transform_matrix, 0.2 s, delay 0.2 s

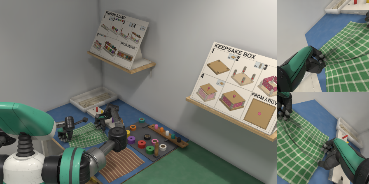R 734 -221 20, -3 2 -100, 72 70 -1, 35, tips 15 22 124, 21 72 125, 4 72 125, -13 72 122, -28 74 109. L 620 -40 16, 4 -1 -100, -82 -57 -2, 0, tips 16 -44 122, 24 -58 125, 4 -56 125, -13 -52 122, -27 -54 109. Base. Camera -888 -489 1165, 88 1 -47, 2 -100 1
right matrix: -0.695 0.718 -0.032 0.734 0.718 0.696 0.025 -0.221 0.040 -0.006 -0.999 0.020; gripper: 0.035; thumb: 0.015 0.022 0.124; index: 0.021 0.072 0.125; middle: 0.004 0.072 0.125; ring: -0.013 0.072 0.122; little: -0.028 0.074 0.109
left matrix: 0.571 -0.820 0.039 0.620 -0.820 -0.572 -0.013 -0.040 0.033 -0.024 -0.999 0.016; gripper: 0.000; thumb: 0.016 -0.044 0.122; index: 0.024 -0.058 0.125; middle: 0.004 -0.056 0.125; ring: -0.013 -0.052 0.122; little: -0.027 -0.054 0.109
base: 0.000 0.000 0.000

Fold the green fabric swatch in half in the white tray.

right matrix: -0.695 0.718 -0.033 0.734 0.718 0.696 0.025 -0.220 0.041 -0.007 -0.999 0.014; thumb: 0.015 0.021 0.125
left matrix: 0.571 -0.820 0.038 0.621 -0.820 -0.572 -0.013 -0.040 0.032 -0.024 -0.999 0.014; thumb: 0.019 -0.069 0.109; index: 0.020 -0.041 0.118; middle: 0.004 -0.048 0.121; ring: -0.013 -0.051 0.122; little: -0.027 -0.053 0.109
